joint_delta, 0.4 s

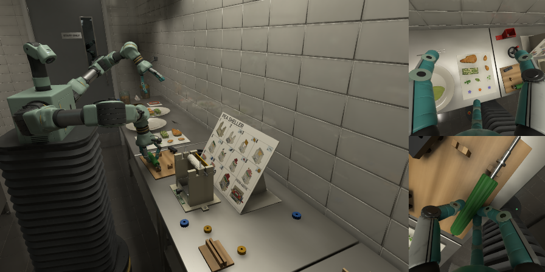R joints 100 28 -110 112 -117 82 41, 473 -94 45, 11 4 -99, -93 -33 -12, 17, tips 0 -33 147, 5 5 146, -8 5 145. L joints 135 62 -106 107 -110 93 -34, 527 330 347, 56 -11 -82, 49 -76 44, 142, tips 0 82 147, 71 -41 147, -71 -41 147. Torso joints 391. Base. Camera 560 -1273 618, 15 92 -37, 99 -16 -2

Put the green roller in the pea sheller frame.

R527503513502525519483485t500512497i489491492m509494494 B500500500
